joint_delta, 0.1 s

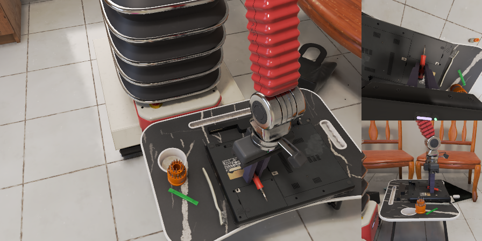R joints -8 98 56 0 26 0, 617 85 305, 1 0 -100, 14 -99 0, 17. Camera 922 -190 1023, -58 17 -79, 29 96 -1

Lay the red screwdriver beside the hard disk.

R500502495502504498510
